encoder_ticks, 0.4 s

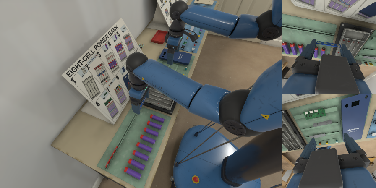R joints 0 -3 100 0 -98 0, 420 -217 104, 0 0 -100, 0 -100 0, 94. L joints -18 8 81 0 -89 18, 463 90 65, 0 0 -100, -1 -100 0, 84. Torso joints 845. Base. Camera 270 422 626, 30 -53 -79, -91 -42 -7
2050,2018,3188,2048,938,2046,94,1839,2137,2969,2046,1038,2251,84,845,0,0,2048

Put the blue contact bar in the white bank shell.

2050,2018,3188,2048,938,2046,94,1712,2127,2988,2048,1029,2378,74,845,0,0,2048
